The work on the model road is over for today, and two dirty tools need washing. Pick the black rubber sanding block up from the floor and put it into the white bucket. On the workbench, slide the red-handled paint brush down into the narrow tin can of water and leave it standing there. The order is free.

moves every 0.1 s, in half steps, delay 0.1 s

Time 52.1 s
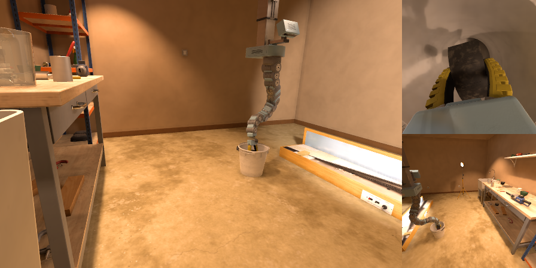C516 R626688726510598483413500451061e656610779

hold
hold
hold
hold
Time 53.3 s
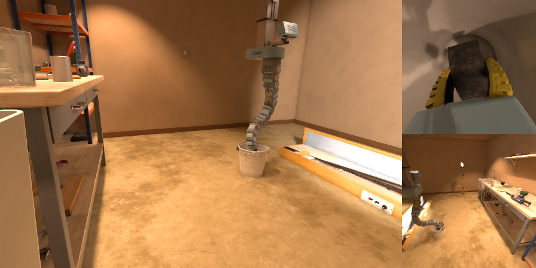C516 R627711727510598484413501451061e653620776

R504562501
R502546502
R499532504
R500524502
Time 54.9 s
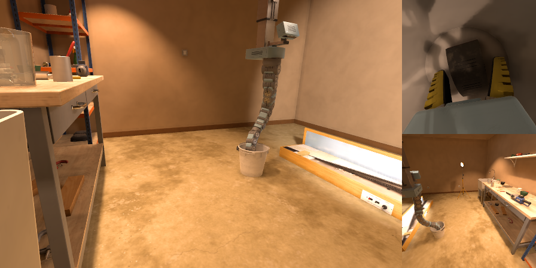C516 R627732727509598484413500451087e648627767

R498478498
R498460498
R499444496
R502428498e523476527
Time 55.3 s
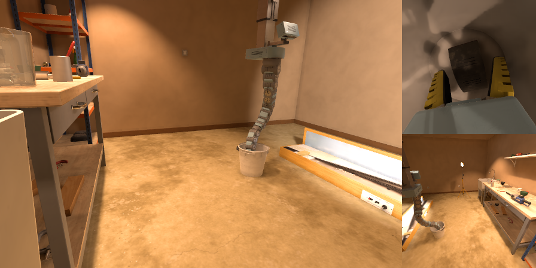C516 R627726727508598484413500451087e650625770

R502416502e525472527
R500410500
R498410500
R498416498
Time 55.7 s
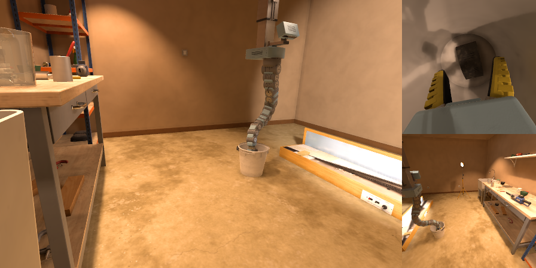C516 R627705727508598484413499452087e656616778

R502430500
R502450498
R498470498500500498500e505490497
R498486498
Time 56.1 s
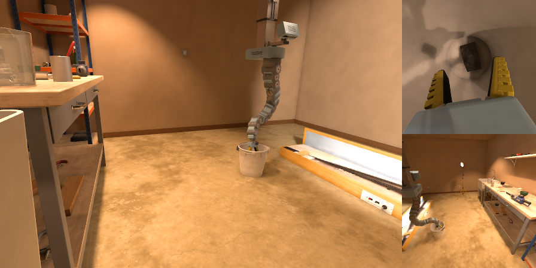C516 R627691727508598484413499452087e657612780

hold
hold
hold
hold
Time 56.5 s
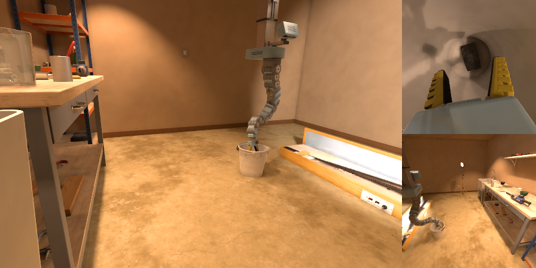C516 R627690727509598484412500452087e657612780

R500492500e500492500
R500480500e500480500
R500466500e500466500
R498456500e500458502
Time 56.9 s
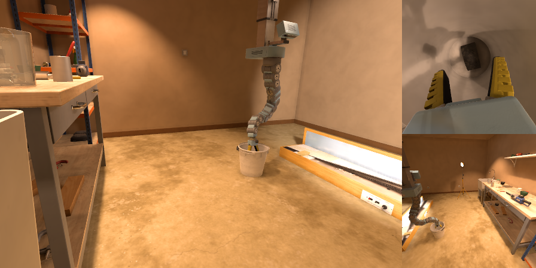C516 R627687727509598484412500452087e657610780

R498450500e500456502
R500454498e500458500
R500458498e500458500
R500460498e500460500
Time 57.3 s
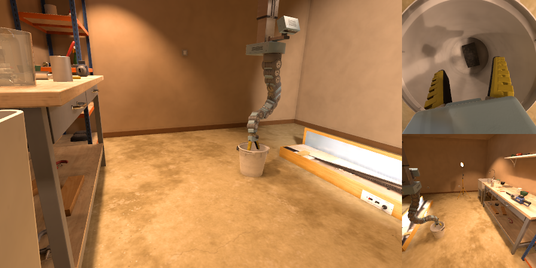C516 R627676727509598484412500452087e657598780

R500462500e500462500
R500464500e500462500
R498460500e500460500
R498460500e500460500
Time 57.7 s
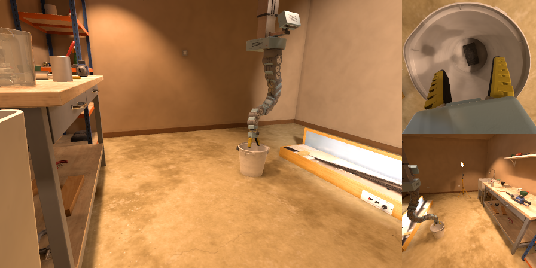C516 R627667727509598484412500452087e657589780

R500462500e500460500
R500466500e500462500
R500478500e500470498
R500492500e500486500
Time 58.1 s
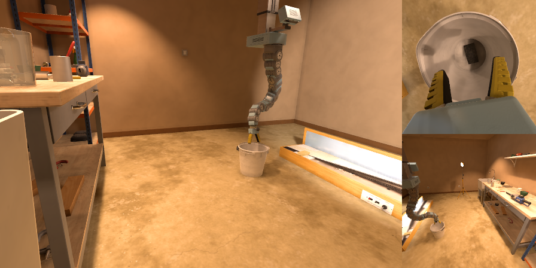C516 R627660727509598484412500452087e657583780

hold
hold
hold
hold
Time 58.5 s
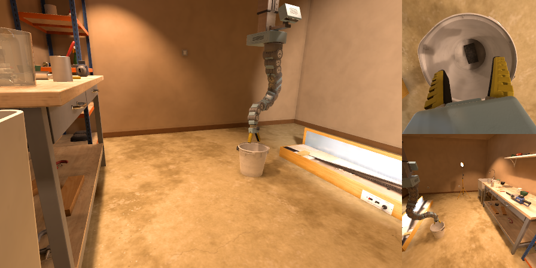C516 R627659727509598484412500452087e657581780

hold
hold
hold
hold
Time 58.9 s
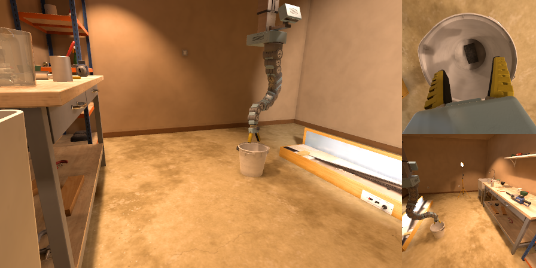C516 R627659727509598484412500452087e657581780

hold
hold
hold
hold
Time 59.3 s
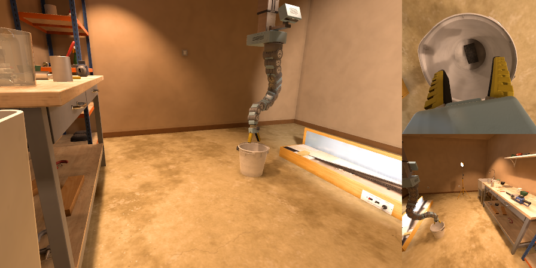C516 R627659727509598484412500452087e657581780

done
